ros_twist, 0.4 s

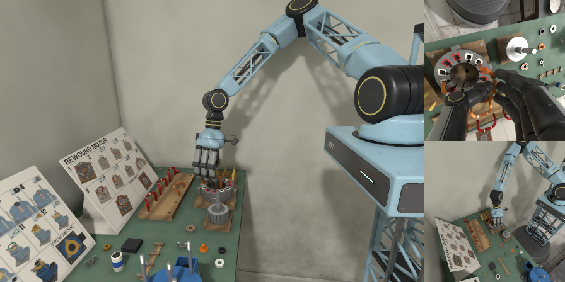R 547 -206 892, 10 22 -97, 34 91 25, 4, tips 0 -14 176, 30 9 177, 0 13 179, -30 8 177. Base. Camera 438 639 1292, 10 -95 -30, -99 -10 -4

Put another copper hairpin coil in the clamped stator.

twist: {linear: {x: -0.004, y: 0.000, z: -0.013}, angular: {x: 0.00, y: 0.01, z: 0.02}}
gripper: {position: 0.000}
thumb: {thumb_x: 0.000, thumb_y: -0.001, thumb_z: 0.003}
index: {index_x: 0.000, index_y: 0.000, index_z: 0.000}
middle: {middle_x: 0.000, middle_y: -0.002, middle_z: -0.002}
ring: {ring_x: 0.000, ring_y: 0.000, ring_z: 0.000}
cmd_vel: {linear: {x: 0.000, y: 0.000}, angular: {z: 0.000}}
